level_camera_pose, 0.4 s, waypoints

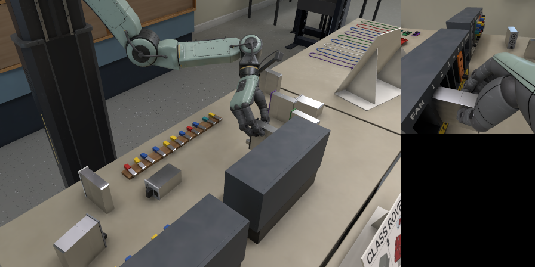R 185 594 810, 44 81 -40, -69 2 -72, 21, tips 19 35 149, 30 75 151, 8 75 149, -14 52 67. Base. Camera 754, 0 60 80, 100 0 0
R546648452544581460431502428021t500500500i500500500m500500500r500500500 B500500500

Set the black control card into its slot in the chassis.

R550648449544580460431502428006t504530489i498482494m499487494
